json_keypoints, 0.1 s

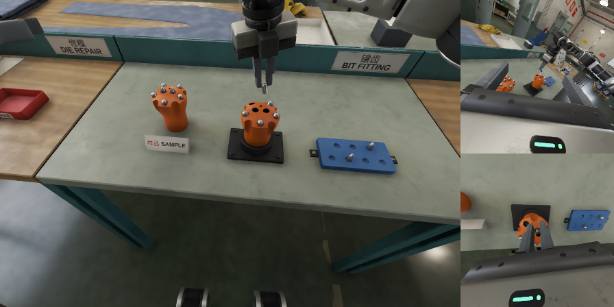R 531 -55 182, 5 -13 -99, 21 -97 14, 13. L 411 294 329, 57 -82 -7, -78 -56 27, 110. Base. Camera 115 3 450, 61 2 -79, 4 -100 0
{"right": {"points": [525.3, -38.9, 300.6, 528.0, -38.9, 179.5, 534.8, -70.9, 184.1]}, "left": {"points": [343.1, 392.5, 337.6, 360.1, 257.3, 346.5, 461.9, 330.3, 311.7]}, "base": [0.0, 0.0, 0.000]}

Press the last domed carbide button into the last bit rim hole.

{"right": {"points": [533.1, -9.5, 284.5, 534.0, -11.8, 163.5, 540.9, -41.3, 168.0]}, "left": {"points": [343.1, 392.3, 337.6, 359.9, 257.1, 346.7, 461.8, 330.0, 311.8]}}
